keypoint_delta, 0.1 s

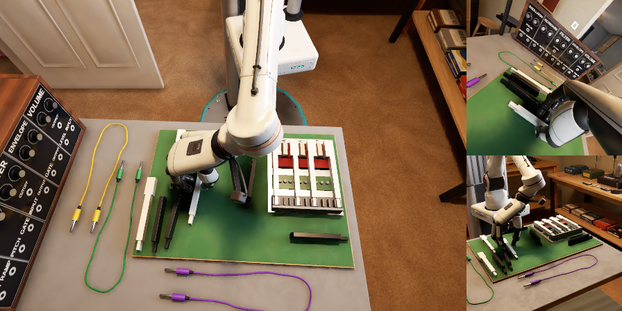R -114 642 268, -2 100 2, -99 -3 13, 20, tips 21 46 177, 34 86 178, 9 87 178, -14 58 93, -30 56 85. Camera 1545, -2 88 48, 100 3 0

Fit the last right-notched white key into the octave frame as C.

R500506500504500499495500501t500500500i500500500m500500500r500500500l500500500
